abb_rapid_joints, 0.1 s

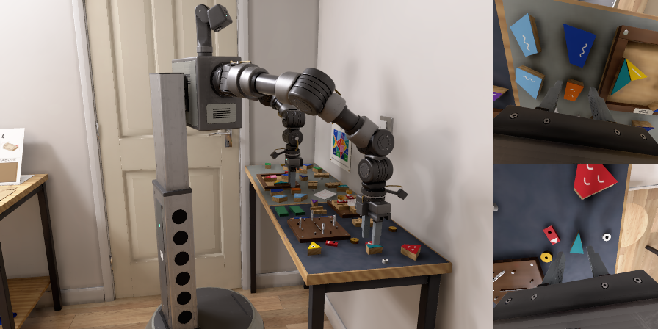R joints 78 85 -118 76 -50 8 95, 301 -712 49, 0 0 -100, -17 -99 0, 41. L joints 80 -21 -116 75 -66 -3 -14, 397 -115 51, 0 0 -100, 38 93 0, 50. Torso joints 840. Base. Camera -476 -1504 527, 41 88 -23, 90 -43 -1
T_ROB_R: MoveAbsJ [78.0,84.6,-118.3,76.4,-50.2,7.7,94.7], vmax, fine, tool0;
T_ROB_R: g_MoveTo 41.2;
T_ROB_L: MoveAbsJ [80.3,-21.3,-116.4,75.5,-66.0,-3.3,-14.0], vmax, fine, tool0;
T_ROB_L: g_MoveTo 50.4;
Set_torso [839.5];
Set_base [0.0,0.0,0.0];

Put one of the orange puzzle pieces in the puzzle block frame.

T_ROB_L: MoveAbsJ [79.9,-21.4,-116.7,74.9,-65.7,-3.4,-14.4], vmax, fine, tool0;
